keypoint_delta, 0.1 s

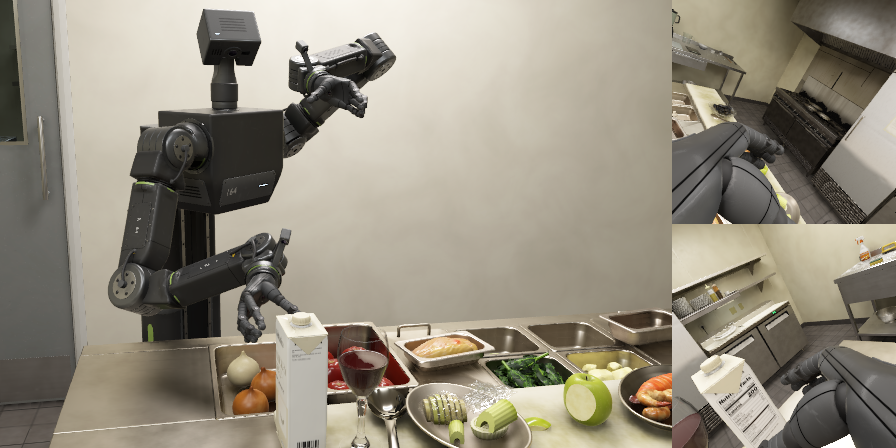R -84 397 1057, 63 37 -68, -73 0 -68, 71, tips 13 -1 106, 18 81 107, 3 84 106, -10 86 102, -24 85 87. L 1 59 1386, -13 34 -93, -99 -1 14, 81, tips 13 10 103, 18 -89 104, 3 -90 105, -11 -90 102, -24 -88 86. Camera 572, 0 22 98, 100 -2 0

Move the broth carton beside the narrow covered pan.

R526508495485501467455501485t500495498i500504499m500501500r500500500l500500500 L500500500501500500501500500
